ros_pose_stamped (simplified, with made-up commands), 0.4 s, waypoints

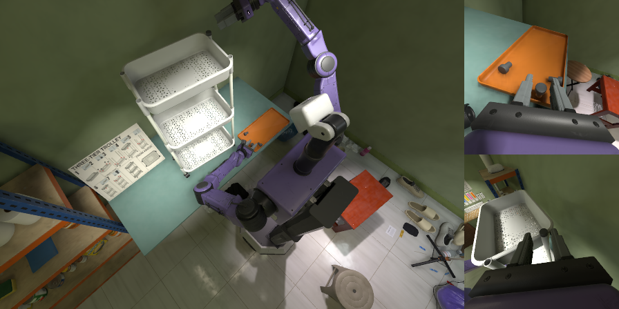R 632 -142 766, 47 79 -40, 86 -51 0, 38. L 414 -162 43, 15 -90 -41, -99 -16 0, 36. Base. Camera 10 379 1259, 33 -29 -90, -70 -72 -2
right_pose: {position: {x: 0.6319, y: -0.1419, z: 0.7656}, orientation: {x: -0.729, y: -0.412, z: -0.475, w: 0.270}}
right_gripper: {position: 0.0380}
left_pose: {position: {x: 0.4144, y: -0.1622, z: 0.0430}, orientation: {x: 0.640, y: -0.546, z: 0.412, w: 0.350}}
left_gripper: {position: 0.0363}
base: {forward: 0.0000, left: 0.0000, turn_left: 0.000}

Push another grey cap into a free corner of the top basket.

left_pose: {position: {x: 0.4144, y: -0.1624, z: 0.0432}, orientation: {x: 0.639, y: -0.546, z: 0.413, w: 0.351}}
left_gripper: {position: 0.0001}
